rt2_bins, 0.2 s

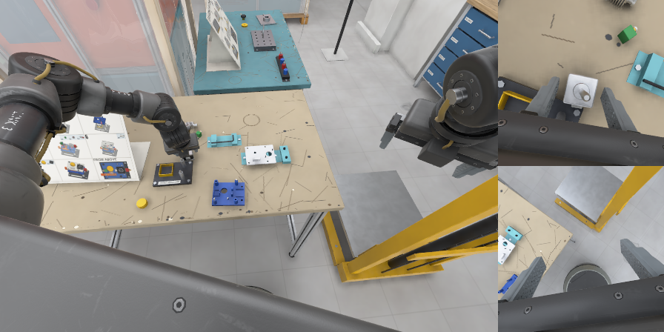R 431 -219 1261, 35 -23 -91, -38 -92 8, 110. L 582 387 902, 36 21 -91, 50 -87 0, 62. Base. Head 14 55. Camera 120 18 1575, 55 14 -82, 25 -97 0

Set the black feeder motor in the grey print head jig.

0 128 128 128 128 128 128 1 129 128 122 128 128 128 112 128 128 128 128 128
